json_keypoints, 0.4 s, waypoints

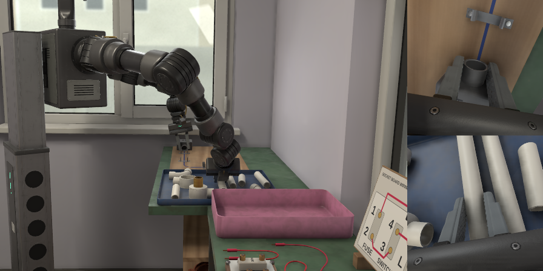R 425 -477 29, 41 65 -64, 85 -53 0, 23. L 612 65 31, 14 -13 -98, -83 53 -19, 30. Base. Camera -471 -1661 437, 56 81 -17, 82 -57 2
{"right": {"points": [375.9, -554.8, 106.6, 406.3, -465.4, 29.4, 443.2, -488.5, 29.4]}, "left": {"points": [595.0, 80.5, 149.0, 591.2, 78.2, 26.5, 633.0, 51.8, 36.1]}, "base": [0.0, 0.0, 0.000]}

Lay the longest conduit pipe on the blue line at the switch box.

{"right": {"points": [382.7, -502.4, 148.7, 423.0, -419.3, 71.5, 440.1, -430.0, 71.5]}, "left": {"points": [595.7, 81.9, 150.8, 604.5, 70.8, 31.2, 621.1, 60.4, 35.0]}, "base": [0.2, 0.0, -0.001]}
